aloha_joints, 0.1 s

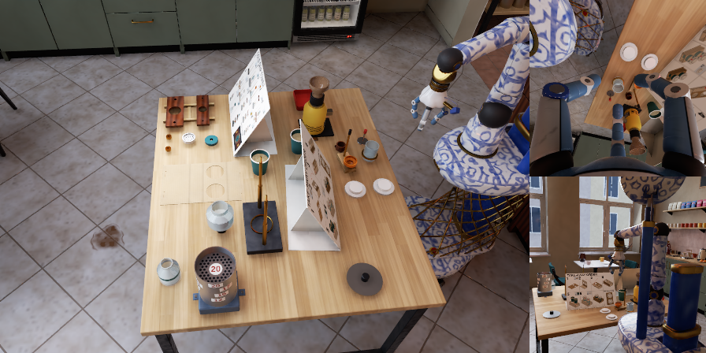R joints -54 -7 -40 109 -5 76 22, 386 64 1117, 1 0 -100, 99 -11 1, 56, tips 0 -36 147, 31 18 146, -31 18 146. Torso joints 510. Base. Camera 1113 1084 2106, -11 -64 -76, -99 13 2
[-0.949, -0.117, -0.692, 1.896, -0.081, 1.327, 0.389, 0.39, 0.000, -0.036, 0.147, 0.031, 0.018, 0.146, -0.031, 0.018, 0.146, 0.510, 0.000, 0.000, 0.000]

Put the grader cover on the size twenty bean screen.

[-0.949, -0.117, -0.691, 1.896, -0.081, 1.327, 0.390, 0.39, 0.000, -0.036, 0.146, 0.031, 0.018, 0.146, -0.031, 0.018, 0.146, 0.510, 0.002, 0.046, 0.002]
